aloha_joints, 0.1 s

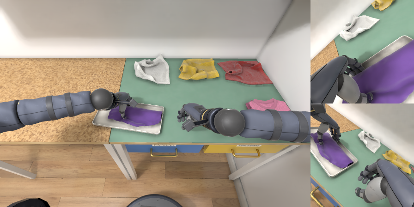R joints 75 50 -102 130 -153 55 -96, 437 -75 887, 1 22 -97, 94 33 9, 17, tips 15 31 125, 21 63 126, 4 63 125, -13 63 122, -27 65 110. L joints 60 51 -86 110 32 -59 70, 525 176 823, -2 -6 -100, -100 9 1, 60, tips 15 -9 124, 21 -84 125, 4 -84 125, -13 -85 122, -27 -87 110. Torso joints 697. Base. Head 5 52. Camera 125 6 1401, 61 5 -79, 9 -100 0
[1.048, 0.888, -1.501, 1.928, 0.565, -1.026, 1.214, 0.63, 0.015, -0.009, 0.124, 0.021, -0.084, 0.125, 0.004, -0.084, 0.125, -0.013, -0.085, 0.122, -0.027, -0.087, 0.110, 1.310, 0.870, -1.784, 2.266, -2.671, 0.957, -1.669, 0.17, 0.015, 0.031, 0.125, 0.021, 0.063, 0.126, 0.004, 0.063, 0.125, -0.013, 0.063, 0.122, -0.027, 0.065, 0.110, 0.697, 0.000, 0.000, 0.000, 0.086, 0.906]

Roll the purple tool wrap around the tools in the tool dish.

[1.048, 0.883, -1.503, 1.925, 0.562, -1.034, 1.213, 0.61, 0.015, -0.011, 0.125, 0.021, -0.084, 0.125, 0.004, -0.085, 0.125, -0.013, -0.084, 0.122, -0.027, -0.086, 0.110, 1.311, 0.870, -1.784, 2.266, -2.670, 0.956, -1.669, 0.17, 0.015, 0.031, 0.125, 0.021, 0.062, 0.126, 0.004, 0.063, 0.125, -0.013, 0.062, 0.122, -0.027, 0.065, 0.110, 0.697, 0.000, 0.000, 0.000, 0.085, 0.906]
